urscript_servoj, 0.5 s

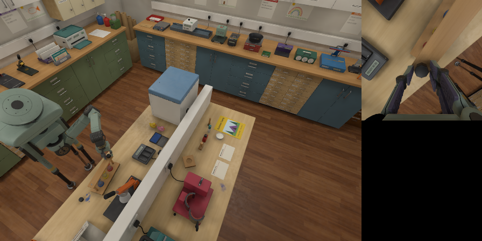R joints -78 114 66 107 59 103 6, 615 121 161, 0 0 -100, -69 -72 0, 38. Torso joints 589. Base. Camera 1410 -208 1384, -30 56 -77, 88 48 1
servoj([-1.3639, 1.9928, 1.1593, 1.8737, 1.0312, 1.8041, 0.1048])
rq_move(174)
set_torso([0.589])
set_base([0.000, 0.000, 0.0000])

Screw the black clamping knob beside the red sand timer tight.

servoj([-1.3719, 2.0020, 1.1649, 1.8738, 1.0213, 1.7909, -0.9545])
